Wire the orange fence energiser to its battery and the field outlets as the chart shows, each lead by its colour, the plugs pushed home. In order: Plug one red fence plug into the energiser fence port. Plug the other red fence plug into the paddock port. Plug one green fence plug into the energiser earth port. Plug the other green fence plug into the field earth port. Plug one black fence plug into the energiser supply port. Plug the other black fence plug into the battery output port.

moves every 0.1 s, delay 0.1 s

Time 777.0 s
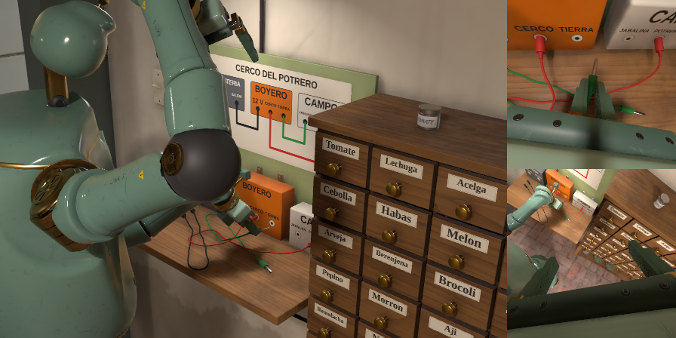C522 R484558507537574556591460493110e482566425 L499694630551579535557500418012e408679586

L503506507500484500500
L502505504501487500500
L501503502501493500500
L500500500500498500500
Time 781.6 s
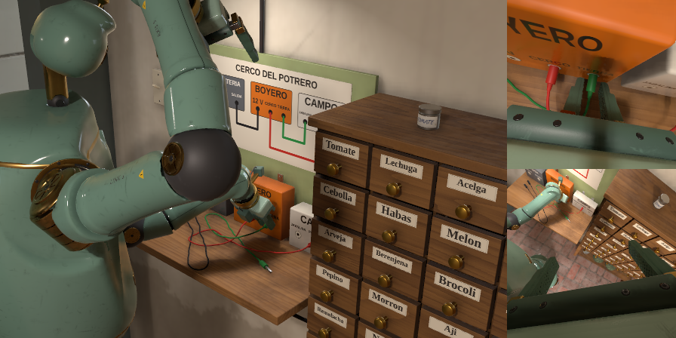C522 R484558507537574556591460493110e482566425 L507696645541579546574500432024e421674590

L494488490500509500500
L495489489499514500500
L495490489499518500500
L496491489500520499500
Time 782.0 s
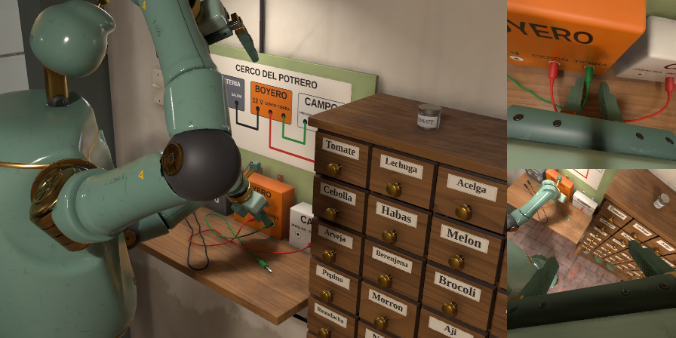C522 R484558507537574556591460493110e482566425 L505691640547579540564500424024e418675589

L496493488500520499500
L497494487499520500500
L497495487499520500500
L498496487499520500500e491501514
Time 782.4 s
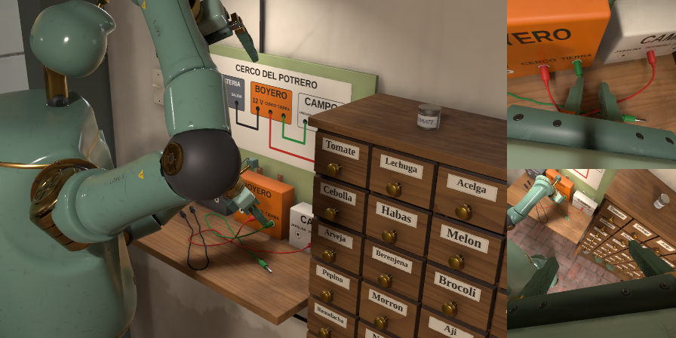C522 R484558507537574556591460493110e482566425 L503688635557579525540500408024e413677593

L497497487499519500500
L498497487499519499500
L498498487499520499500
L498499487500520500500
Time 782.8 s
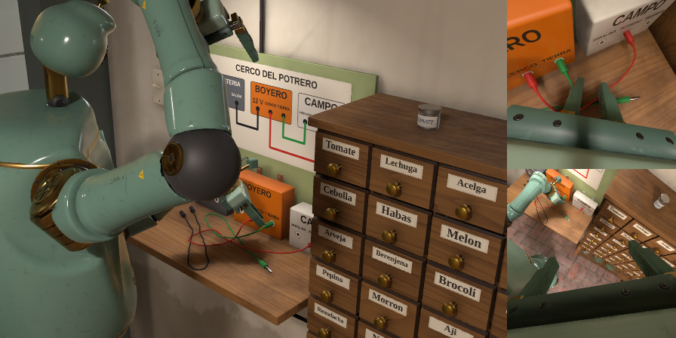C522 R484558507537574556591460493110e482566425 L503686630562578507512500401024e410677598

L498501487500519500500
L499501487499519500500
L499502488499520500500
L499502488499520499500
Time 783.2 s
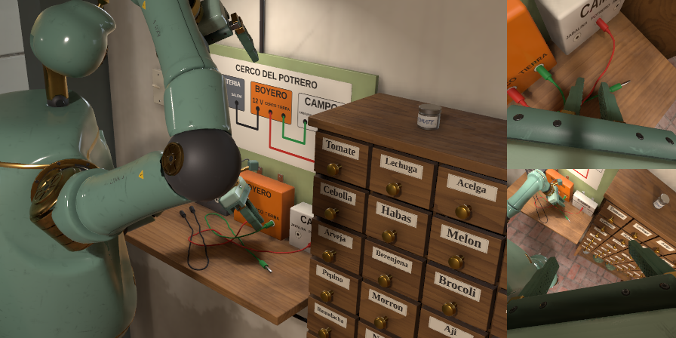C522 R484558507537574556591460493110e482566425 L502687624561578489483500401024e408676604

L499503489499520499500
L499503489499519500500e505496510
L499504489500520500500e507495508
L500504490500519500500e508494509
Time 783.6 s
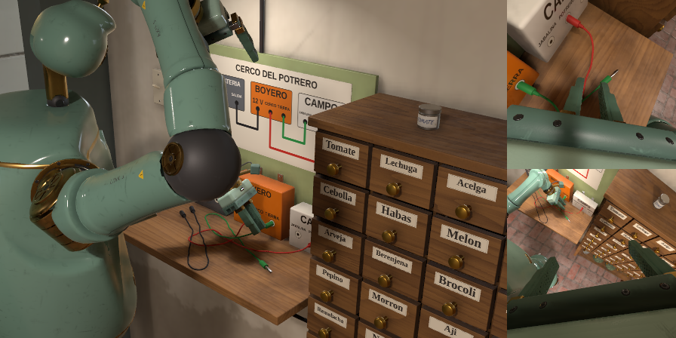C522 R484558507537574556591460493110e482566425 L502688619556578472455500411024e409674609

L499505491499519500500e509493510
L499505492499520499500e510493509
L499506493499520499500e511493509
L500506494500519500500e513492509
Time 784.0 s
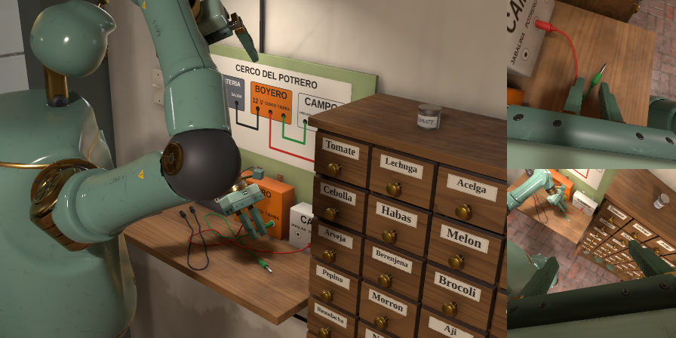C522 R484558507537574556591460493110e482566425 L502690615546577456431500427024e413671613

L500506495500519500500e514491508
L499505496500517500500e513492506
L499503498500512500500
L499501499500506500500
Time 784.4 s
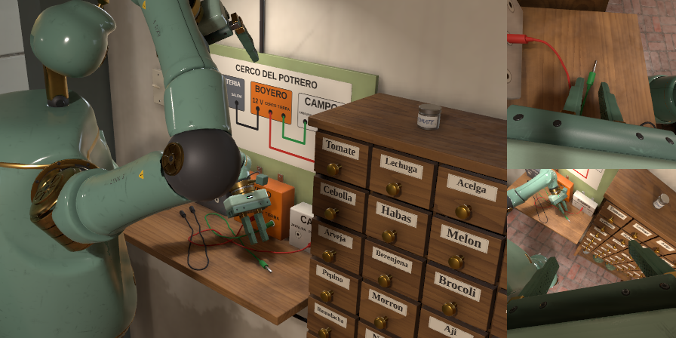C522 R484558507537574556591460493110e482566425 L502693613533577446414500449024e418668616

L500500500500502500500
hold
hold
L502506496
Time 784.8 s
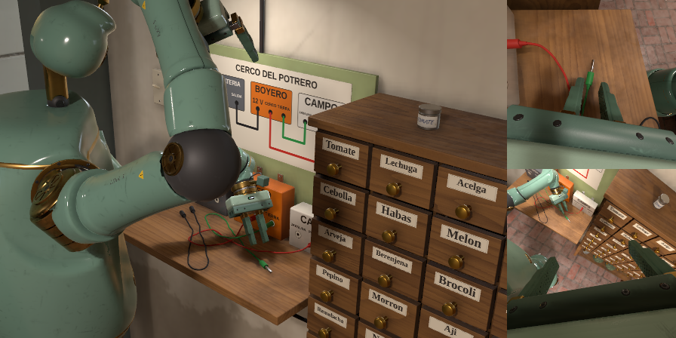C522 R484558507537574556591460493110e482566425 L502693612529577444411500454024e420667617

L504513491
L505518489
L505519491
L504518494
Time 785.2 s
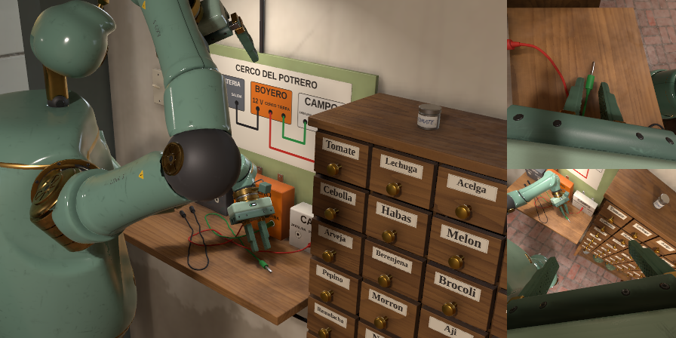C522 R484558507537574556591460493110e482566425 L504698610529577444411500454024e421668614

L502517496
L500513497
L500508498
L500504500
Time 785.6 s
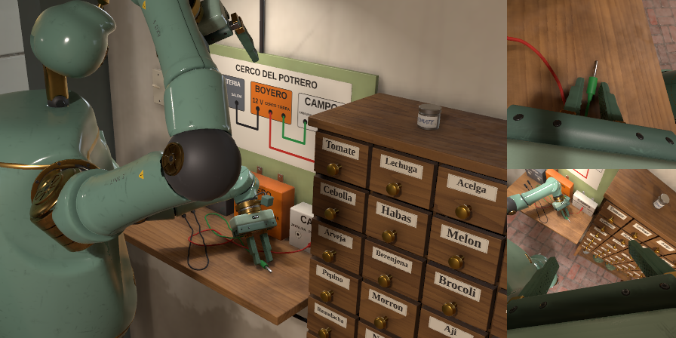C522 R484558507537574556591460493110e482566425 L505705608529577444411500454024e421669611

hold
hold
hold
L500502500500500500476
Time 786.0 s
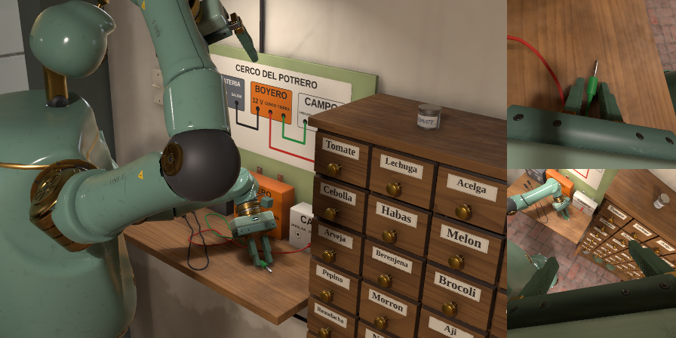C522 R484558507537574556591460493110e482566425 L505706608530577444411500454024e421669611

hold
hold
hold
L499499499
L499493499
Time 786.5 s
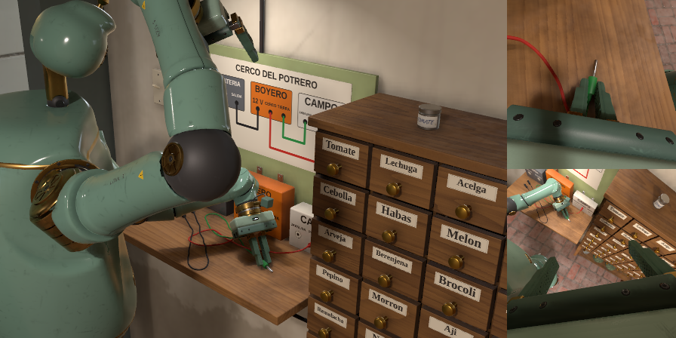C522 R484558507537574556591460493110e482566425 L505706608530577444411501453012e421669611

L500488500500497501500
L501485501500493500500e496502497
L502484500500488500500
L502485500500484500500
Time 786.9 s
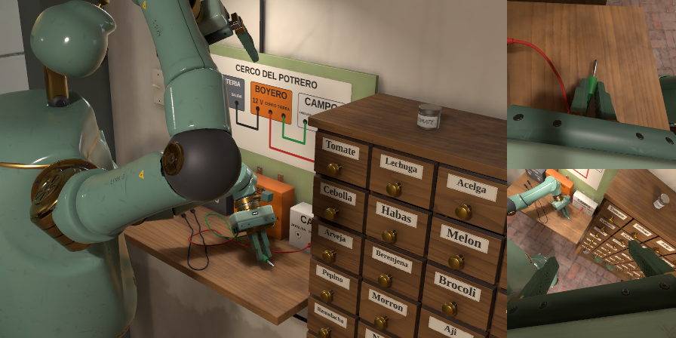C522 R484558507537574556591460493110e482566425 L506701608534577446415500447012e420669611

L503487501500481500500
L504489501500480500500
L504490501500481500500
L504490502500481500500e493507485
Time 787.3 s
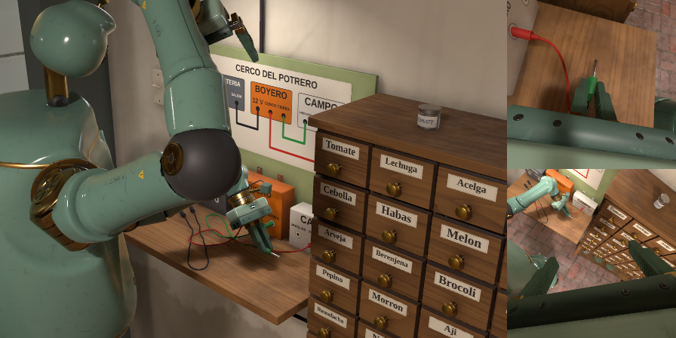C522 R484558507537574556591460493110e482566425 L507696608547577457433500426012e415672607

L504491502501480500500
L504493502501480500500
L505494502501481500500
L505495502500481500500
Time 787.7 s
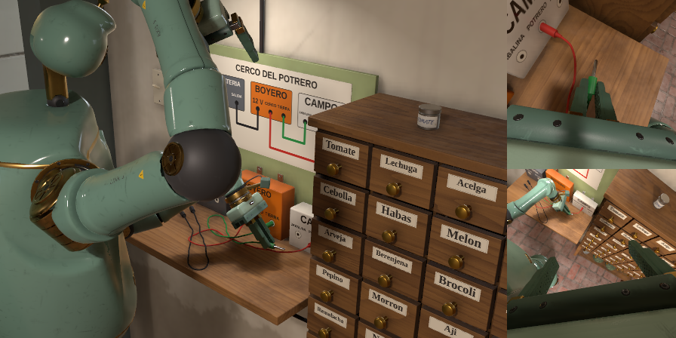C522 R484558507537574556591460493110e482566425 L509692609557577473457500410012e413675601

L505495502500480500500
L505496502500480499500e501504478
L505497503501481500500
L505499503501481500500
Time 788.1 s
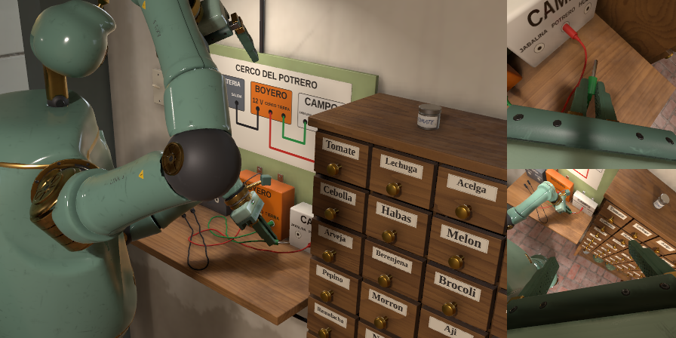C522 R484558507537574556591460493110e482566425 L511691610563577490485500401012e413677594

L506499503501480500500
L505501504501480500500
L505501504501481500500
L505502503500481500500
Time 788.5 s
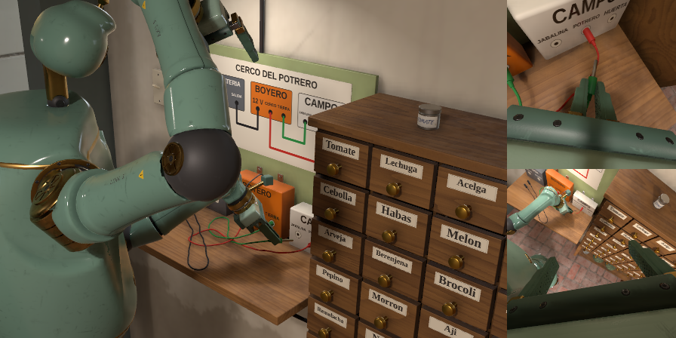C522 R484558507537574556591460493110e482566425 L513691612563577509513500401012e415677586

L505502504500480500500e506497487
L505503505501480500500e505498495
L505505505501481500500e506498500
L504506505501481500500e507497502
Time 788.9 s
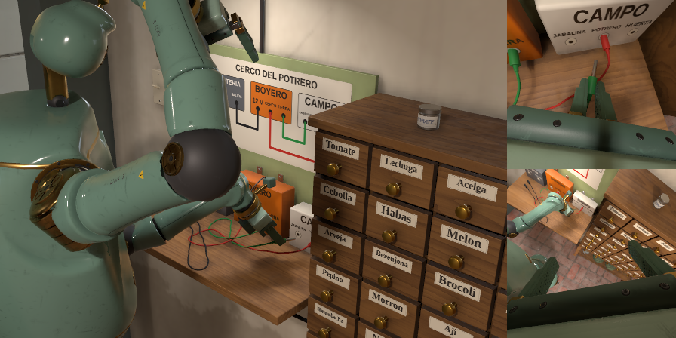C522 R484558507537574556591460493110e482566425 L515692614558577526541500409012e417676581

L504506505500480500500e510496497
L504506505500480500500e512495498
L504506505501482500500e511495500
L503505504501486500500
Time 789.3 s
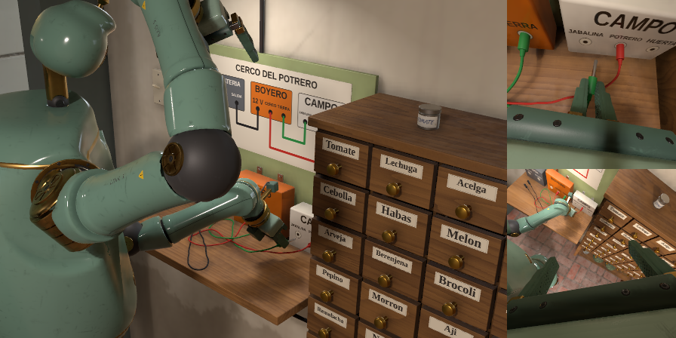C522 R484558507537574556591460493110e482566425 L517695616548577542566500425012e421674581

L501504502500491500500
L500501501
L500500500500499500500
hold
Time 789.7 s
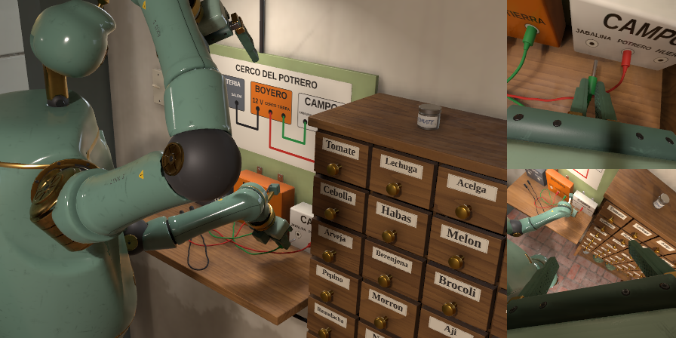C522 R484558507537574556591460493110e482566425 L518696617543577547574500432012e425673580

hold
L500499505
L500499510
L501499512
L502499511
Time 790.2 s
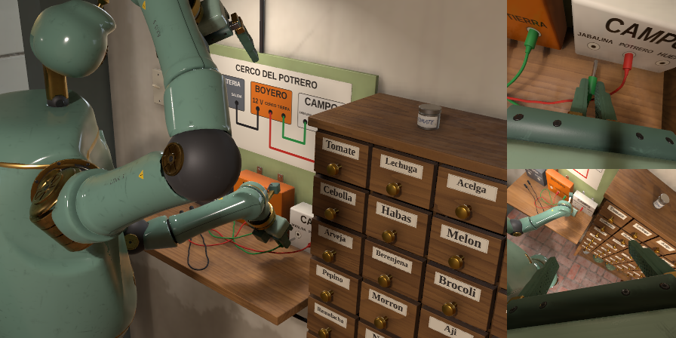C522 R484558507537574556591460493110e482566425 L518696619543577547574501432012e425673581

L504499509
L504499507
L504500506
L504500506
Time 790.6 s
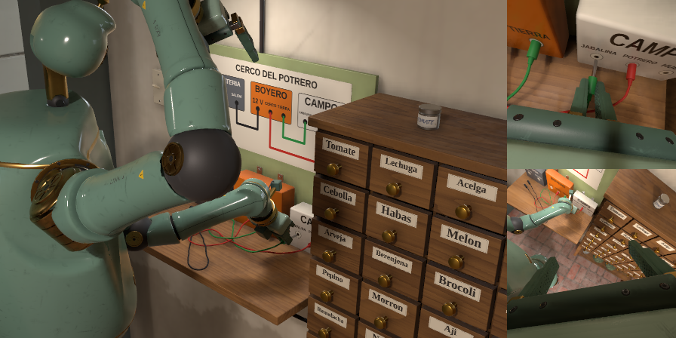C522 R484558507537574556591460493110e482566425 L520696623543577547574500432012e427672583

L505499505
L505499504
hold
hold
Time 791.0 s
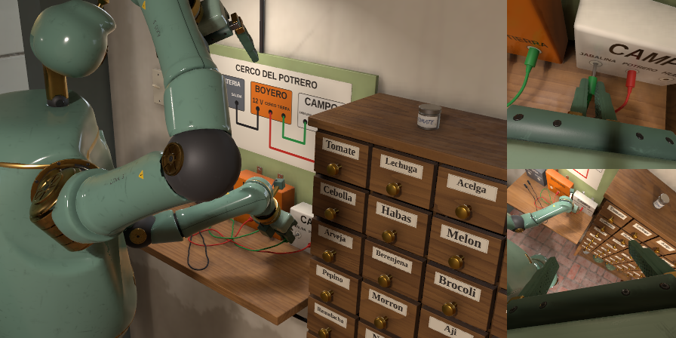C522 R484558507537574556591460493110e482566425 L522696625543577547574501432012e428671585

hold
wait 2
L503500504
L506500507
L507499508
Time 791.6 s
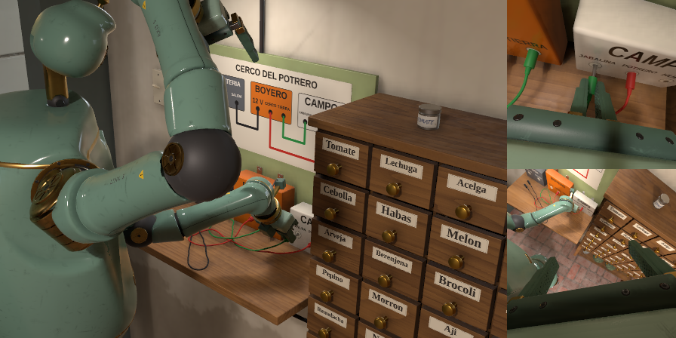C522 R484558507537574556591460493110e482566425 L522696626543577547574500432012e429670585

L507500509
L506500508
L508499510
L509499511
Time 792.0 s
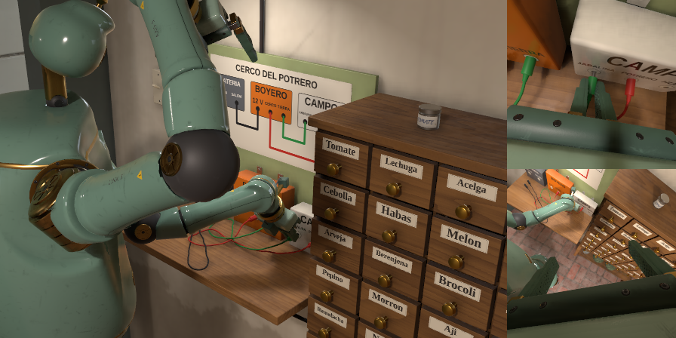C522 R484558506537574556591459493110e482566425 L524696628542578546574500432012e431669587

L508500510
L505499508
L505499507
hold
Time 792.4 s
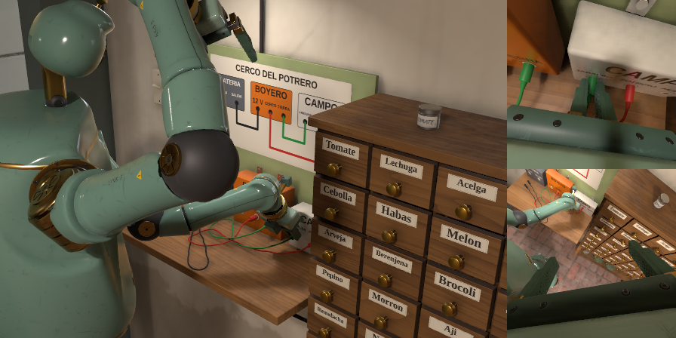C522 R483558506537574556591459493110e482566425 L526696629542578546574500432012e433668589

hold
L502499504
L500499502
L499499500
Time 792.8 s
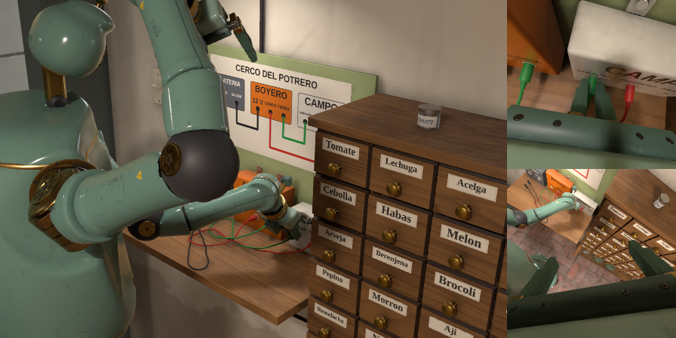C522 R484558506537574556591460493110e482566425 L526696629542578546574500432012e433668588

L498499500
hold
hold
L498499500500499500512
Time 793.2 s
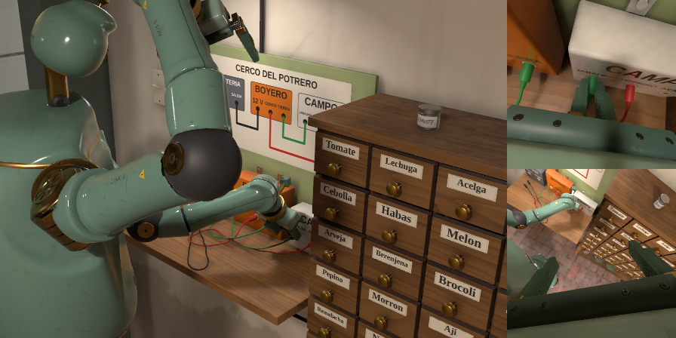C522 R484558507537574556591460493110e482566425 L526696629543577547573500432012e432669588

hold
hold
hold
L499499500
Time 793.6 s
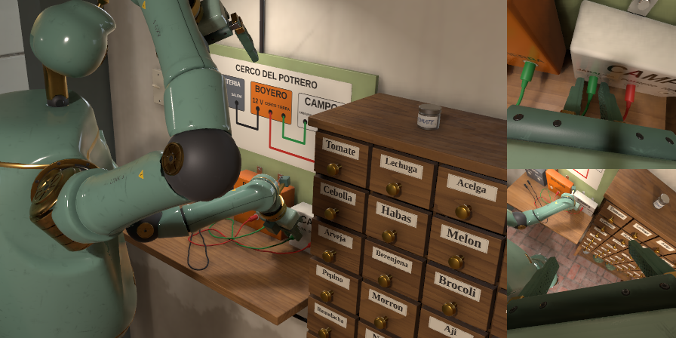C522 R484558507537574556591460493110e482566425 L525696629543577547574500433024e432669588

L495494498
L489488497
L481485500500496500500e491506494
L475485505500491500500
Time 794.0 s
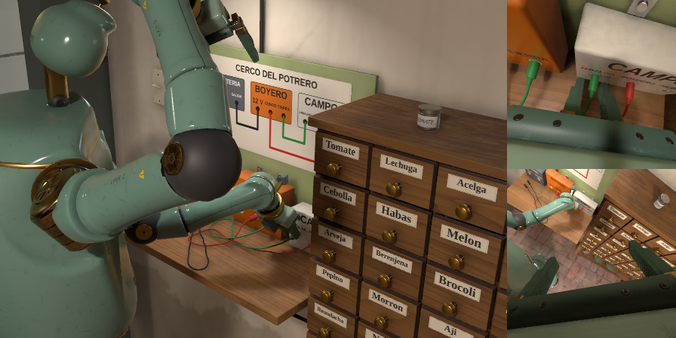C522 R484558507537574556591460493110e482566425 L523694629543577547574500433024e430670586

L468487512500487500500
L463488517500484500500
L458491522500483501500
L454493525500482501500e485507501
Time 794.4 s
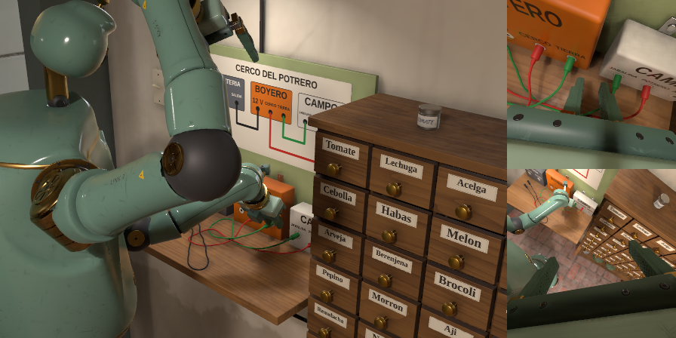C522 R484558507537574556591460493110e482566425 L510688633535577553584499446024e426672582

L452495528500483500500e483508506
L451497532500483500500e484507503
L450499533500482501500e487505501
L449500534500482501500
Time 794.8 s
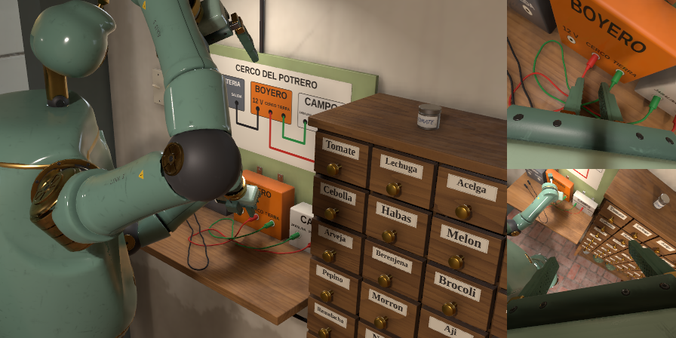C522 R484558507537574556591460493110e482566425 L490686644521578559595499468024e419675582

L450502534500482501500
L452503534500483501500
L454504533501483501500
L457505531501482501500e493502510
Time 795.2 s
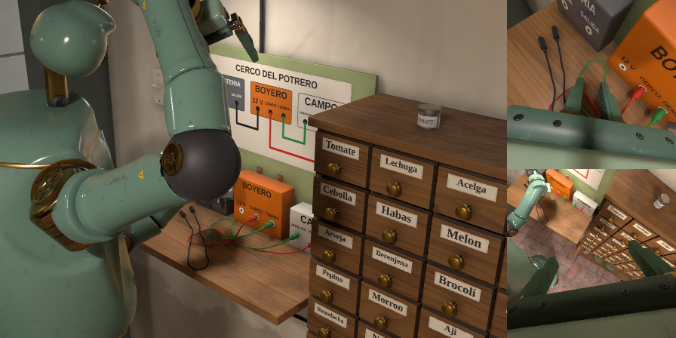C522 R484558507537574556591460493110e482566425 L469687658505578562600499493024e415677583

L462506527500482500500e496501511
L466507525500482500500
L473508520500483500500
L479508516500484501500
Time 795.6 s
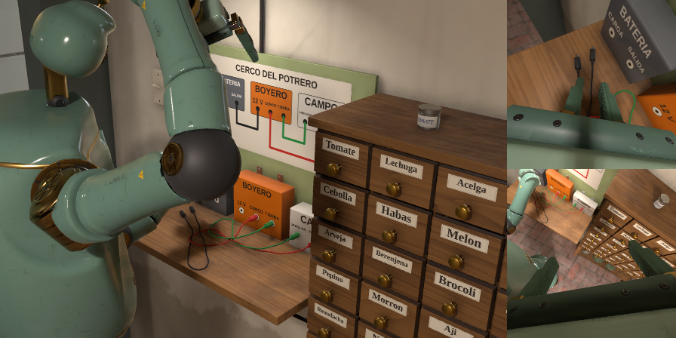C522 R484558507537574556591460493110e482566425 L452690669489578561598499518024e413677587

L488506510500486501500
L494505506500489500500
L497503502500494500500
hold
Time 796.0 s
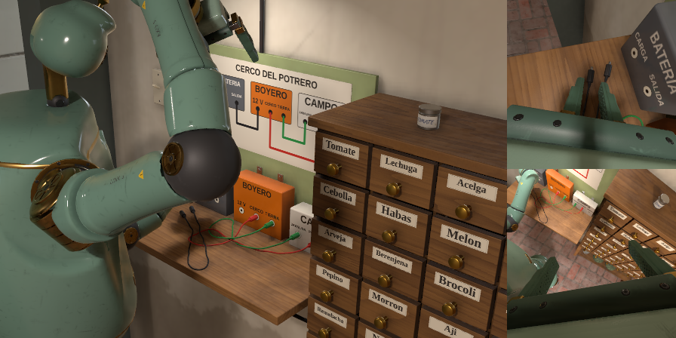C522 R484558507537574556591460493110e482566425 L446693674476579557592500538024e417676589

hold
hold
L499506504
L498512509500499500500
